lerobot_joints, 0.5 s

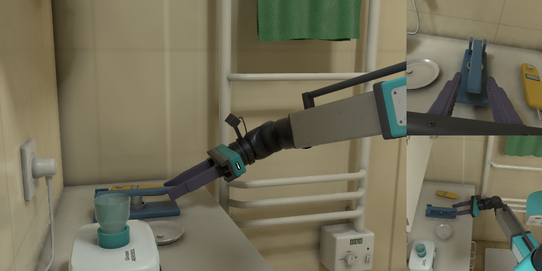R joints -64 73 193 70 -65 82, 173 789 52, -64 65 -42, 71 70 0, 48. Torso joints 671. Camera -536 272 331, 84 51 -17, 52 -85 0
{"j1.pos": -64.5, "j2.pos": 73.2, "j3.pos": 192.7, "j4.pos": 69.8, "j5.pos": -65.3, "j6.pos": 82.4, "grip.pos": 37, "t1.pos": 670.9}

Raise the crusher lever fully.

{"j1.pos": -64.6, "j2.pos": 73.2, "j3.pos": 192.6, "j4.pos": 69.8, "j5.pos": -65.1, "j6.pos": 82.4, "grip.pos": 17, "t1.pos": 670.9}
